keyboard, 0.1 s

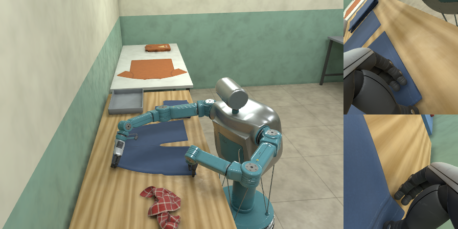R -349 1001 1320, -38 93 -5, 0 -5 -100, 39, tips 14 20 124, 21 74 126, 4 74 125. L 94 1003 1236, -1 100 1, 8 1 -100, 38, tips 15 -20 125, 21 -73 125, 4 -73 125. Base. Camera 1018, -1 46 89, 100 2 0

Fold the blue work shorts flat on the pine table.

R> r1 w1 x8 thumb 0 2 0 index 0 -2 0 middle 0 -2 0 L> a1 r1 x8 thumb 0 -2 0 index 0 3 0 middle 0 2 0
